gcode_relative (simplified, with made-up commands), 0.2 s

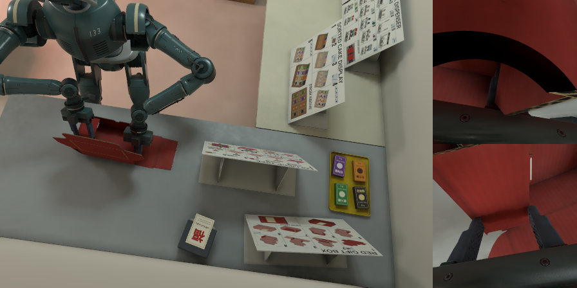R 435 -13 91, 55 6 -83, 19 96 20, 60. L 496 198 20, 56 -11 -82, 19 98 0, 2. Base. Camera 927 428 1313, -35 8 -93, 2 100 8

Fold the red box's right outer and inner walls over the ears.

T1 G91 G1 X0.1 Y-0.4 Z0.2 A-0.2 B0.4 C0.4 S63.8
T2 G91 G1 X0.0 Y0.0 Z0.0 A0.0 B0.0 C0.0 S0.2
